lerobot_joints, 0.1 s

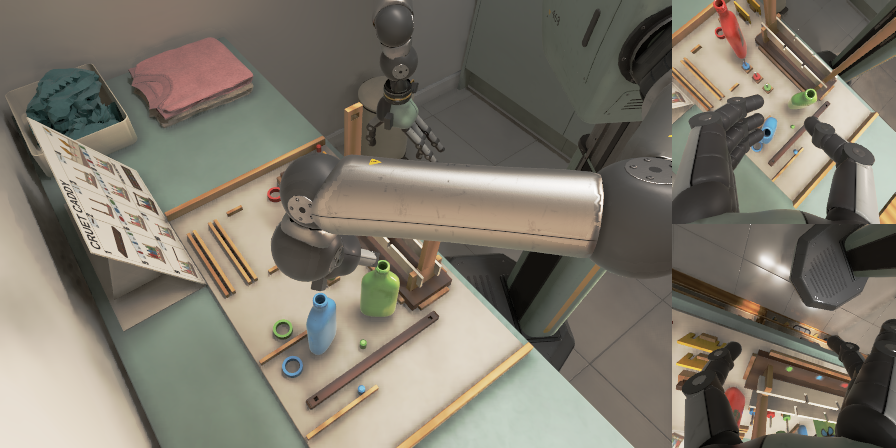R joints 92 29 -117 120 -65 -8 28, 379 -114 127, -6 2 -100, -86 50 7, 101, tips 0 -61 145, 23 102 130, 0 58 146, -23 102 130. L joints 110 51 -119 80 -73 47 103, 543 298 310, -18 -51 -84, -95 30 2, 46, tips 0 33 144, 23 -31 146, 0 -31 146, -23 -32 146. Torso joints 842. Base. Camera 569 718 949, -3 -60 -80, -100 7 -1
{"right_j1.pos": 91.7, "right_j2.pos": 29.0, "right_j3.pos": -116.5, "right_j4.pos": 120.0, "right_j5.pos": -65.4, "right_j6.pos": -7.8, "right_j7.pos": 28.0, "right_grip.pos": 80, "right_thumb_x.pos": 0.0, "right_thumb_y.pos": -60.6, "right_thumb_z.pos": 145.0, "right_index_x.pos": 23.0, "right_index_y.pos": 102.2, "right_index_z.pos": 129.6, "right_middle_x.pos": 0.0, "right_middle_y.pos": 58.4, "right_middle_z.pos": 146.4, "right_ring_x.pos": -23.0, "right_ring_y.pos": 102.1, "right_ring_z.pos": 129.5, "left_j1.pos": 110.4, "left_j2.pos": 51.0, "left_j3.pos": -119.2, "left_j4.pos": 80.1, "left_j5.pos": -73.3, "left_j6.pos": 46.9, "left_j7.pos": 103.1, "left_grip.pos": 37, "left_thumb_x.pos": 0.0, "left_thumb_y.pos": 33.1, "left_thumb_z.pos": 144.3, "left_index_x.pos": 23.0, "left_index_y.pos": -31.3, "left_index_z.pos": 146.4, "left_middle_x.pos": 0.0, "left_middle_y.pos": -31.1, "left_middle_z.pos": 146.3, "left_ring_x.pos": -23.0, "left_ring_y.pos": -31.7, "left_ring_z.pos": 146.5, "t1.pos": 841.8, "forward.pos": 0.0, "left.pos": 0.0, "turn_left.pos": 0.0}

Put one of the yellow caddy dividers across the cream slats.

{"right_j1.pos": 93.2, "right_j2.pos": 32.3, "right_j3.pos": -116.7, "right_j4.pos": 114.1, "right_j5.pos": -65.1, "right_j6.pos": -5.1, "right_j7.pos": 28.4, "right_grip.pos": 77, "right_thumb_x.pos": 0.0, "right_thumb_y.pos": -61.6, "right_thumb_z.pos": 146.0, "right_index_x.pos": 23.0, "right_index_y.pos": 102.5, "right_index_z.pos": 129.3, "right_middle_x.pos": 0.0, "right_middle_y.pos": 53.4, "right_middle_z.pos": 147.4, "right_ring_x.pos": -23.0, "right_ring_y.pos": 102.4, "right_ring_z.pos": 129.2, "left_j1.pos": 110.4, "left_j2.pos": 51.0, "left_j3.pos": -119.3, "left_j4.pos": 80.0, "left_j5.pos": -73.3, "left_j6.pos": 46.8, "left_j7.pos": 103.0, "left_grip.pos": 37, "left_thumb_x.pos": 0.0, "left_thumb_y.pos": 33.1, "left_thumb_z.pos": 144.3, "left_index_x.pos": 23.0, "left_index_y.pos": -30.7, "left_index_z.pos": 146.4, "left_middle_x.pos": 0.0, "left_middle_y.pos": -31.1, "left_middle_z.pos": 146.2, "left_ring_x.pos": -23.0, "left_ring_y.pos": -31.9, "left_ring_z.pos": 146.5, "t1.pos": 842.2, "forward.pos": 0.0, "left.pos": 0.2, "turn_left.pos": 0.0}
